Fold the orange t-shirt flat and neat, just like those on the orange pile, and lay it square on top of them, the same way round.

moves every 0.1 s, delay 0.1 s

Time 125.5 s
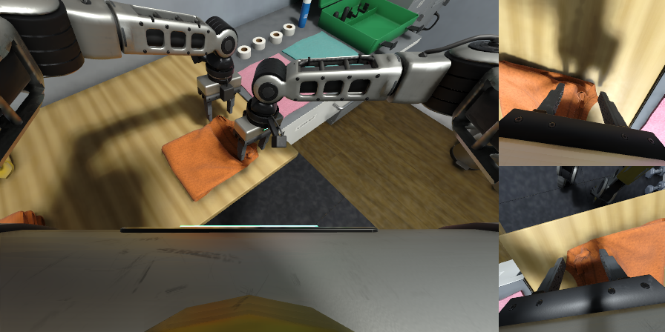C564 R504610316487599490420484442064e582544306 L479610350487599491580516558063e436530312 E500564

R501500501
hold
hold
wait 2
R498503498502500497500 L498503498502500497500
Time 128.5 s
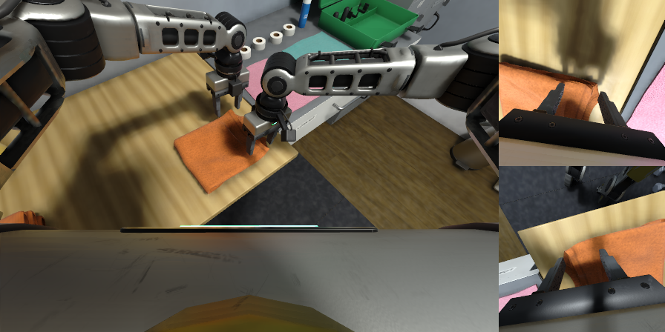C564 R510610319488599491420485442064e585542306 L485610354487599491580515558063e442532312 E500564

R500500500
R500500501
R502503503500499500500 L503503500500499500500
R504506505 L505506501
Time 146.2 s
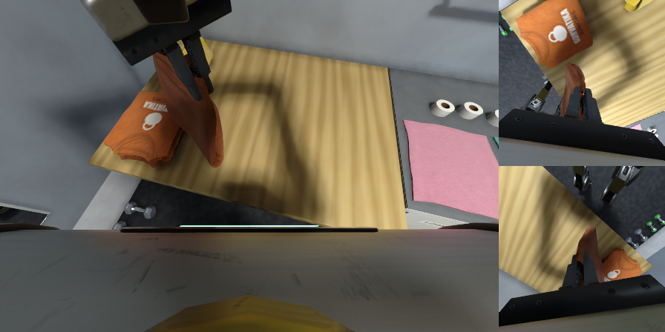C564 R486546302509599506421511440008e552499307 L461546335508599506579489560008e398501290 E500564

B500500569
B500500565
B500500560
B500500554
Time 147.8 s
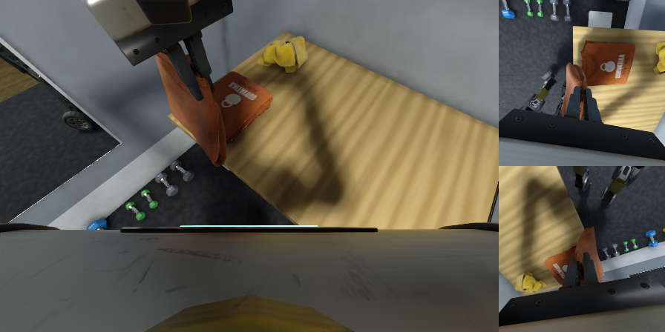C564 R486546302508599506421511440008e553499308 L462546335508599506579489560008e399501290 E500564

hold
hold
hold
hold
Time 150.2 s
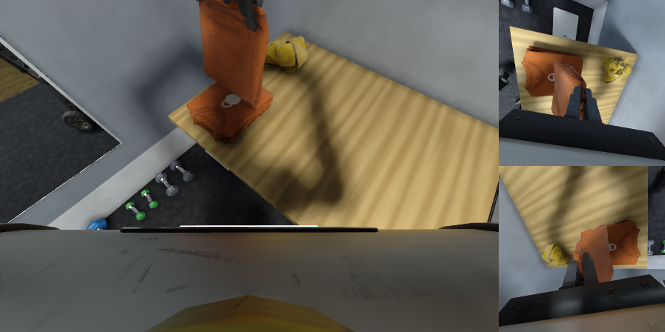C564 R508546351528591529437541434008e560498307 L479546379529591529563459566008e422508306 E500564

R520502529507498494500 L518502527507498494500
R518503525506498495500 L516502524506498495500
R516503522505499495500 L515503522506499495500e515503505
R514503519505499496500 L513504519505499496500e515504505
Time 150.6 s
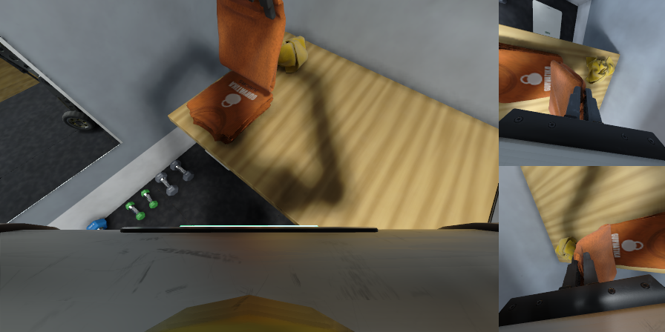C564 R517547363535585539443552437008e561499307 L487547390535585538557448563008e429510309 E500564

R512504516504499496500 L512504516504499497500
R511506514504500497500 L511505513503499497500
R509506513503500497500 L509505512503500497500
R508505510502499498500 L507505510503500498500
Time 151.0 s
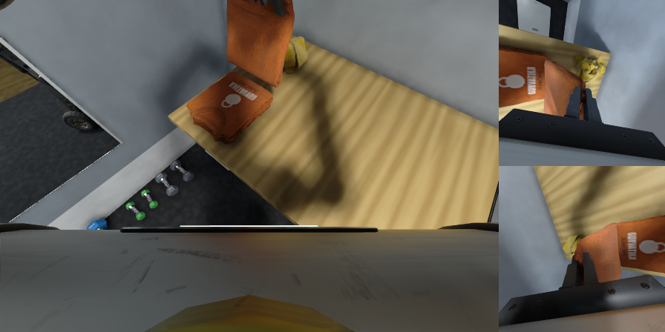C564 R521549369539582543445558439008e562500308 L491549396539582543554442561008e434513311 E500564

R506504508502499498500 L506505508
R505504506 L505504506502500499500
R504503504502500499500 L504503505502500498500
L502501503
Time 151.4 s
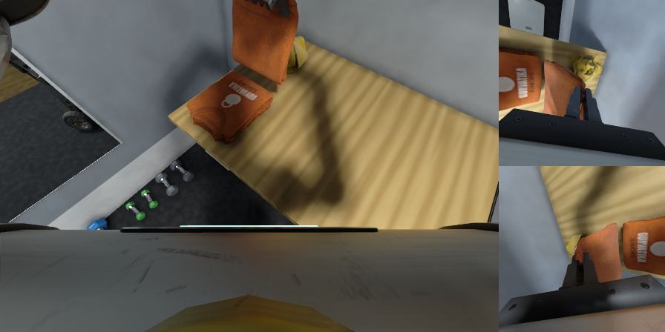C564 R524551373540580545447561440008e562502309 L494551400540580545553439559008e438515312 E500564

L501500501
R500500500
hold
hold
hold
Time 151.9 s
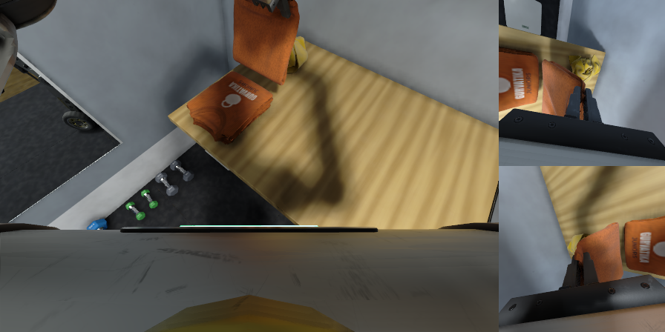C564 R525552374541579546447561441008e563502309 L495552401541579546552438559008e439516312 E500564

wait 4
R500500500500500499500 L500500500
R500504502 L500504502
R501508504 L500508504
R502510505 L502511504
R502511503501500499500 L503511503501500499500
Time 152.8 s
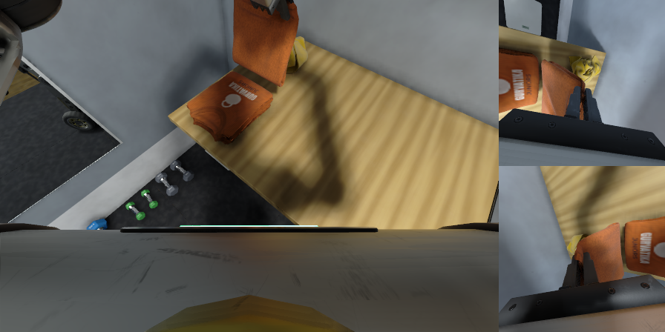C564 R525553374541579546448562441008e562503309 L495553402541579546552438559008e440517312 E500564

R502512502 L502511503
R501512502501500499500 L501511502
R501512501 L501512501501500499500
R500512500501500499500e499502500 L501513500
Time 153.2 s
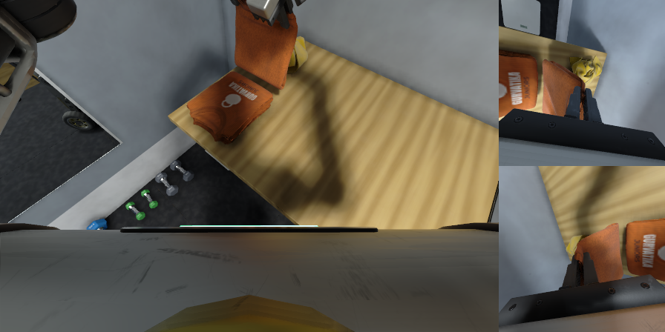C564 R526558376542578547448563442008e562506310 L496558403542578546552437558008e441520312 E500564

R499513499 L499513499
R498512498501500499500 L498513498501500499500
R498511497 L497512497
R497509496 L496509496
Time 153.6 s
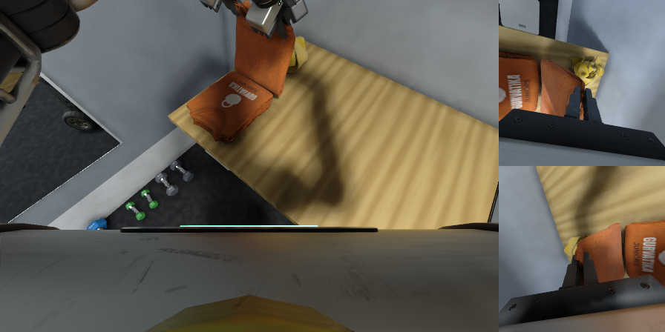C564 R526564375543577547449564443008e561508310 L496564402543577547551436557008e438523312 E500564

R494507493e499502500 L494506493e485498498
R491504490e496500500 L491505490
R488503487 L489503487
R487504485 L487503486
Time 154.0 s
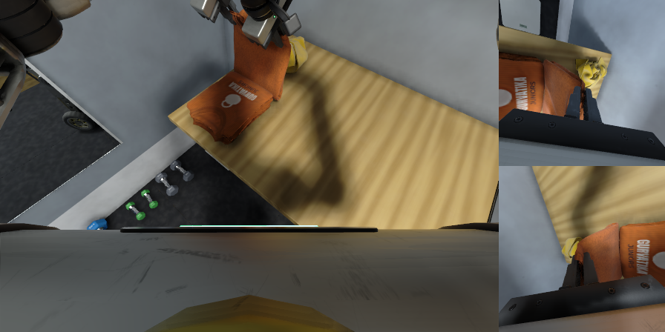C564 R523567372543577548449564443008e560509311 L493567399543577548551436557008e432524311 E500564

R487505485 L487505486501500500500
R488507486501500499500 L487507486
R487509486 L487509486500500499500
R487510485501500499500 L487511485501500499500
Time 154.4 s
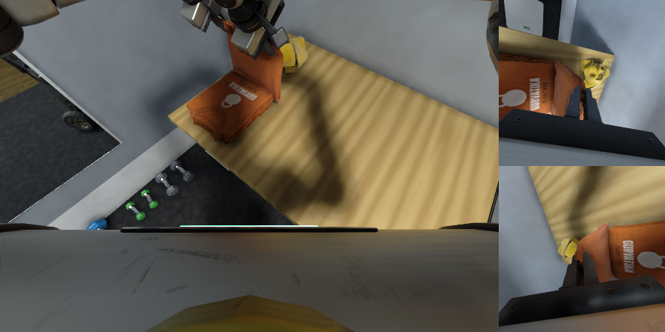C564 R518570366543576548449564443008e558509311 L487569393543576548551435557008e421523308 E500564

R487511486501500499500 L487512485501500499500
R487514485501500499500 L487513485501500499500
R488515485502500498500 L488515486501500498500
R488516486 L488517486501500498500e482502490
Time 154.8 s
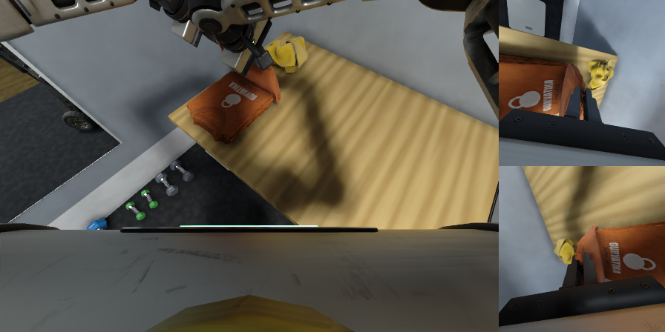C564 R512575360544575549450566444008e553512311 L481575387544575550550434556008e412525304 E500564

R487517486501500498500e485507499 L487516486502500499500e483503489
R488516486502500498500e484506499 L488515487502500499500e483506489
R488515487 L488516487501500499500
R489515488501500499500 L489515487501500499500
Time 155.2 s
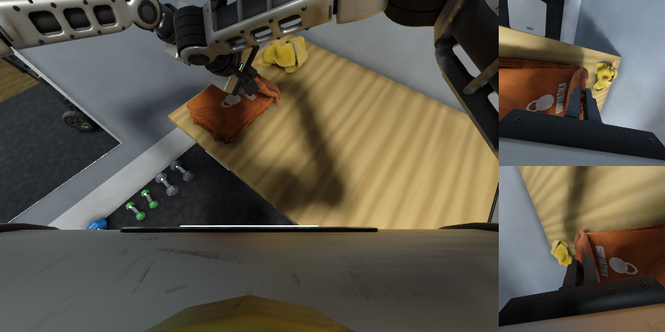C564 R506582354546573551451569446008e547515311 L476582381546573551548431554008e404527299 E500564

R490514488501500499500 L490514488501500499500
R490513488501500499500 L490513488501500499500
R490512489501500499500 L490513489501500499500
R491511490501499499500 L491512490501500499500
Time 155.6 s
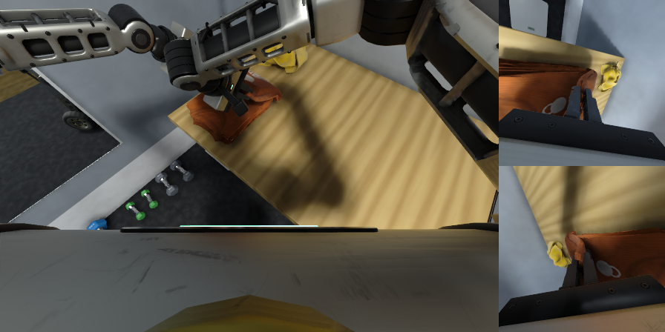C564 R501589348547571552452570447008e540521310 L471589375547571553547430553008e397531294 E500564

R492510491501500499500 L492510491
R492510491501500499500 L492509492
R493509492 L493509492501500499500
R493508492 L493509492
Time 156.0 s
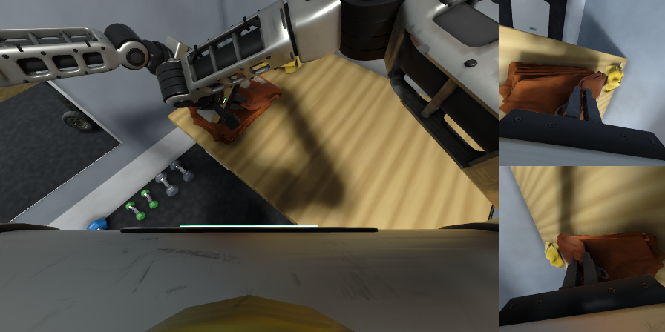C564 R498593344548570553453571448008e537524309 L468593371547570553547429553008e395532291 E500564

R494507493 L494508493
R494507494 L494506494
R495506495501500499500 L494506494
R496505495 L496505495
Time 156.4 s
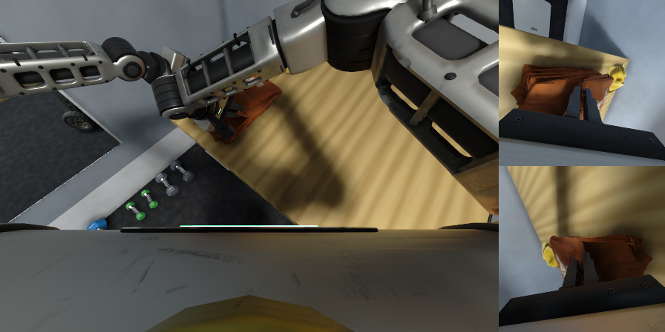C564 R495596341548570553453571448008e534526309 L465596368548570554546428552008e392534289 E500564

L498503497
R499501499
hold
hold
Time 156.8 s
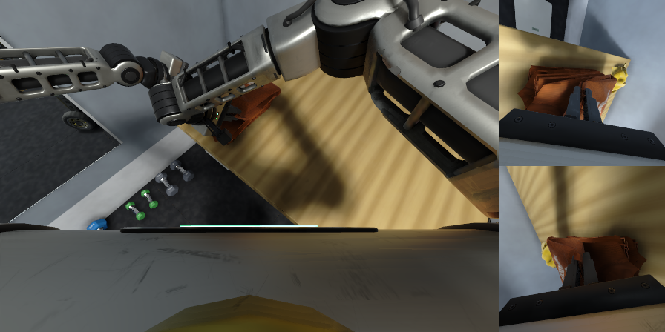C564 R494598340548569554454572448008e532528308 L464598367548570554546428552008e391534287 E500564

R499501498 L498501499
R498502497 L497503497
R496504496 L496504495
R496504495 L496504495
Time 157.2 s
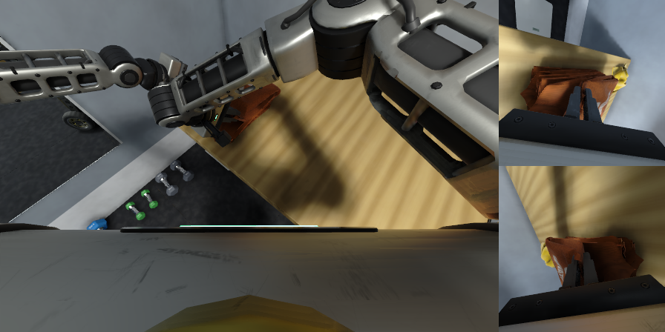C564 R493599339548569554454572448008e531528308 L463598366548570554546428552008e391535286 E500564

R495504495 L495504495
R495503495 L495504495
R496503496 L496504496
R498503497e496498498 L497503497
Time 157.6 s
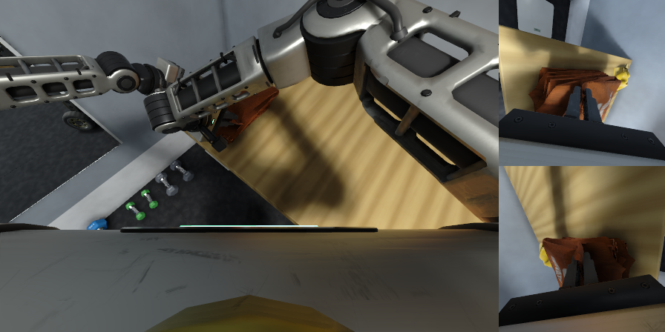C564 R491600337548569554454572448008e530530307 L461600364548569554546428552008e389535285 E500564

Re498497499
R499500499
hold
L500500500
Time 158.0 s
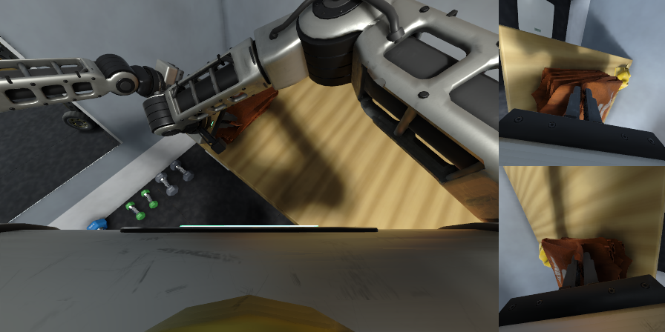C564 R491600336548569554454572449008e528529306 L461600363548569554546428552008e389535284 E500564

hold
hold
R501499500500500500510 L500500501500500500508
R501498501500500500514 L501498501500500500514
R502496503 L502496502
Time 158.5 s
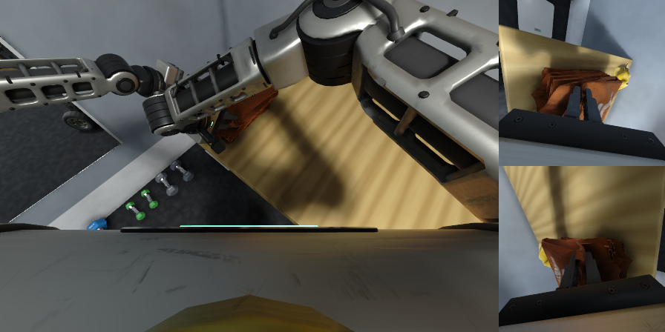C564 R491600336548569554454572448018e529529306 L461600363548569554546428552014e389535284 E500564

R502495503500500500508 L503495503500500500508
R501495501499500501500 L501495502499500501500
R500496500498500502508 L499496500499500502508
R498497498497500503500 L498497497497500503500
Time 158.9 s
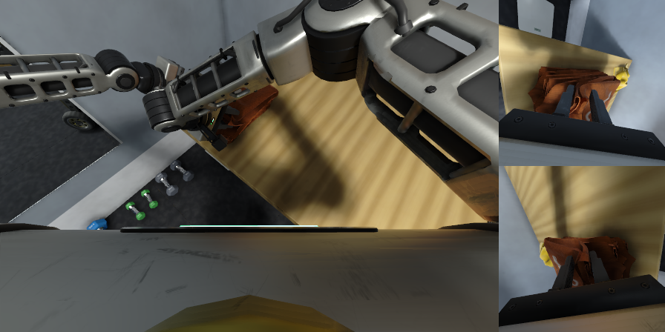C564 R491598337547570553453571448038e530527307 L461598364547570553547429553038e389534285 E500564

R496499495495500504506 L496498495495500504506
R493500492493500506500 L494499493493501506500
R492501491491500508504 L492501491491501508504
R491502490489500510500 L491502489489500510500e504488506
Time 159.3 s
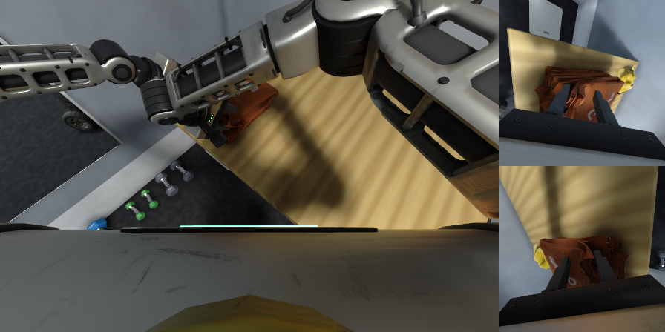C564 R489598334542578547448563442048e534527308 L459598362542578547552437558048e390531286 E500564

R490503489488500511500 L490503488488500511500e505488507
R489503488488500511500 L489502488488500511500e506489508
R489502488488500510500 L489502488488500510500
R490500489489500510500 L490500489488500510500
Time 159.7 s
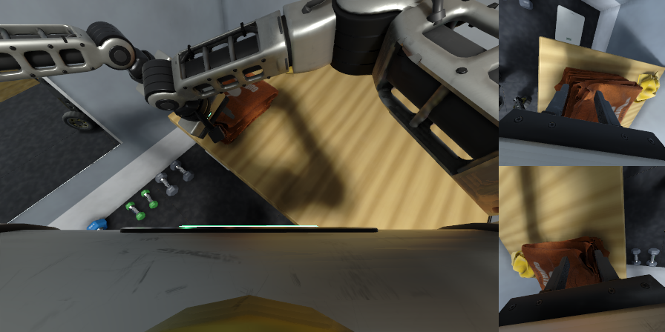C564 R485599330530589534440545434048e538528310 L455598357530589534560455566048e392527288 E500564

R492499490490500509500 L492500490489500509500
R494499492492500507500 L494499493492500507500
R495498495494500505500 L495498495494500505500
R497498497 L497498497497500503500
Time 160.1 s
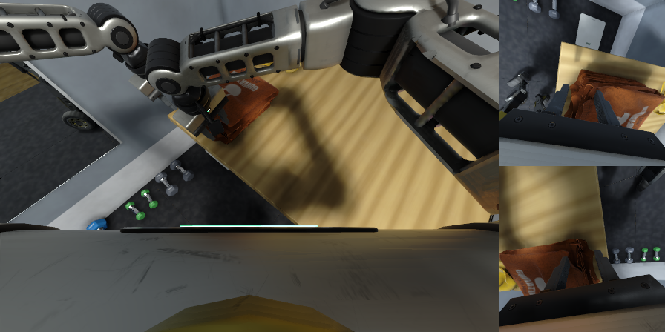C564 R481598326517596520436526428048e542530311 L451598353518596519564474572048e394524291 E500564

R499499499499500501500
R500500500
hold
hold
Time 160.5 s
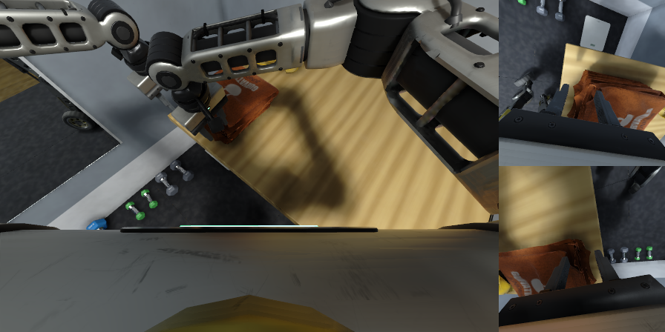C564 R481597325515597517435522427048e543530311 L451597352515597517565477572048e395523292 E500564

hold
R500494500 L500494500
R500487499499500500504 L500486500499500501504
R499479499499500501500e502486501 L499479499
R499475499499500501506 L499475499499500501503
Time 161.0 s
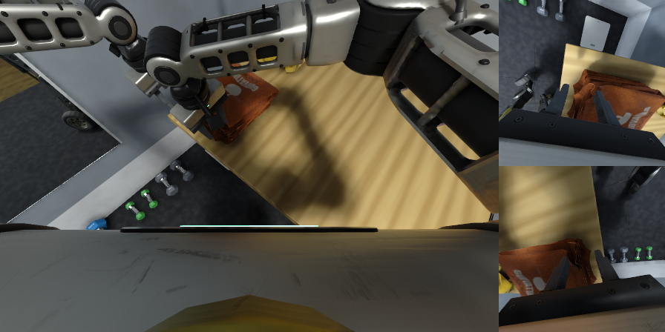C564 R481595325515598516435522427050e544529311 L450595352515598516565478573052e395522292 E500564

R499473499499500501500 L499473499499500501500
R499472499498500501503 L500472499498500501503
R500472499498500501500 L500472499
R500474500499500501500 L500474499499500501500
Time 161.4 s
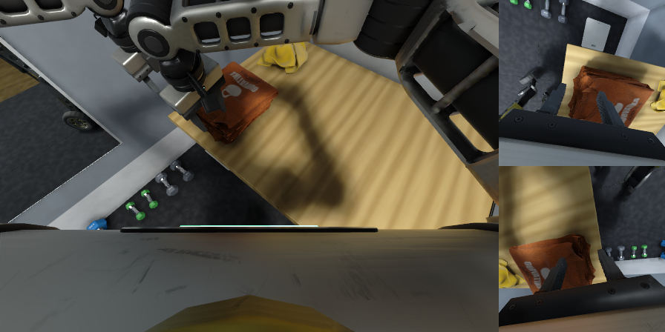C564 R480584324513598514435519427059e545523311 L450584352513598515565480573058e395518291 E500564

R499478500 L499478499499500501500
R499483500499500501500 L499483500499500501500
R500491499 L500491501
L500498500500500500503
